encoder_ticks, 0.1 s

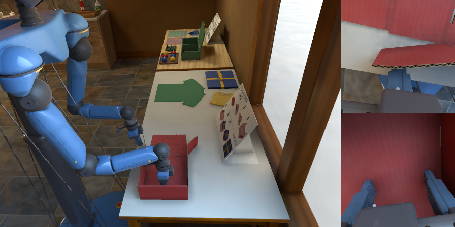R joints -16 7 88 0 -95 16, 464 -101 15, 0 0 -100, 0 -100 0, 80. L joints -13 -28 124 -3 -86 13, 296 178 39, 17 1 -99, 1 -100 -1, 0. Torso joints 718. Base. Camera 593 -882 974, -8 82 -56, 100 5 -6
1861,2130,3045,2049,969,2233,80,1903,1733,3453,2019,1065,2197,0,718,0,0,2048

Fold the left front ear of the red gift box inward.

1867,2129,3028,2051,984,2228,80,1927,1756,3427,2021,1069,2174,0,718,0,0,2048
